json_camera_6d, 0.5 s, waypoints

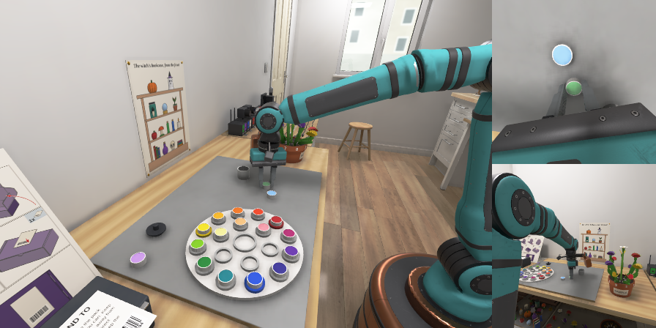R 69 64 782, -2 91 42, -99 5 -15, 28. Camera 417, 2 -91 -42
{"arm": {"position": [0.069, 0.064, 0.782], "rotation": [0.159, 0.421, -0.893, -0.987, 0.051, -0.152], "gripper": 0.028}}

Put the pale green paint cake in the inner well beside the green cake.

{"arm": {"position": [0.059, 0.042, 0.742], "rotation": [0.170, 0.417, -0.893, -0.985, 0.054, -0.163], "gripper": 0.000}}
